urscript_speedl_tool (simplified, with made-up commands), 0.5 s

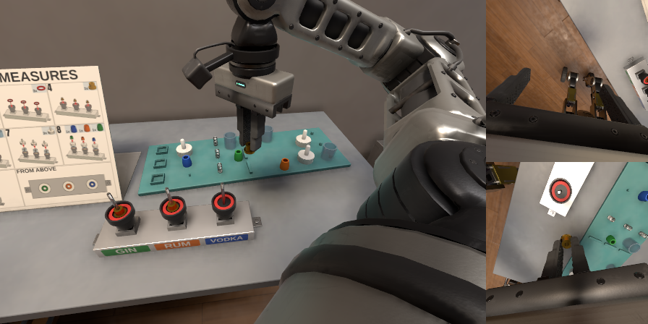R 13 215 309, 0 100 1, -75 0 66, 14. L -473 105 10, 0 100 0, 68 0 74, 110. Base. Head -47 41. Camera 1284, 0 65 76, 100 0 0

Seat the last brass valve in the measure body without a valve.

right: speedl(in_tool([0.121, 0.007, 0.051, 0.00, 0.00, 0.00]), a=5)
right: rq_move(229)
left: speedl(in_tool([0.000, 0.000, 0.000, 0.00, 0.00, 0.00]), a=5)
left: rq_move(0)
set_base([0.000, 0.000, 0.000])
set_head([0.00, 0.00])
